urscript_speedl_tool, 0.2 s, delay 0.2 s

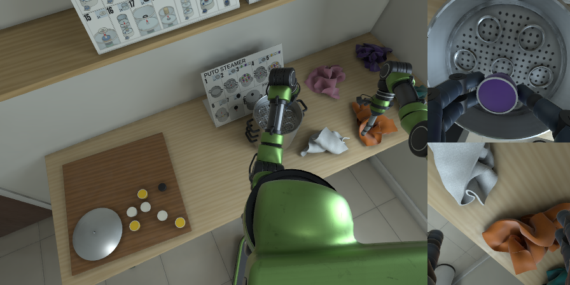R 614 951 564, 1 100 7, 21 -7 97, 126, tips 0 -75 146, 12 74 147, -12 74 147. L 244 907 586, -10 99 -6, 86 11 49, 34, tips 0 26 145, 12 -25 146, -12 -24 146. Base. Camera 1131, -4 90 43, 100 5 0

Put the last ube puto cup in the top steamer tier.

speedl(in_tool([0.000, 0.000, 0.000, 0.00, 0.00, 0.00]), a=5) # right
rq_move(0) # right
set_thumb([0.000, 0.000, 0.000]) # right
set_index([0.000, 0.000, 0.000]) # right
set_middle([0.000, 0.000, 0.000]) # right
speedl(in_tool([-0.001, 0.008, 0.074, 0.00, 0.00, 0.00]), a=5) # left
rq_move(218) # left
set_thumb([0.000, -0.006, -0.002]) # left
set_index([0.000, 0.005, 0.000]) # left
set_middle([0.000, 0.005, -0.001]) # left
set_base([0.000, 0.000, 0.00])
